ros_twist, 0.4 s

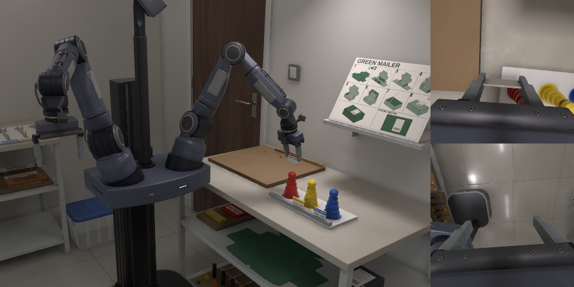R 281 -429 326, 0 0 -100, 0 -100 0, 110. L 312 537 159, 0 27 -96, 100 -1 0, 59. Base. Camera 1526 -768 754, -77 56 -30, 59 81 1

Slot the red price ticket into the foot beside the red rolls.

right_twist: {linear: {x: 0.000, y: 0.000, z: 0.000}, angular: {x: 0.00, y: 0.00, z: 0.00}}
right_gripper: {position: 0.110}
left_twist: {linear: {x: 0.091, y: -0.201, z: -0.003}, angular: {x: 0.01, y: 0.00, z: -0.03}}
left_gripper: {position: 0.051}
cmd_vel: {linear: {x: 0.000, y: 0.000}, angular: {z: 0.000}}
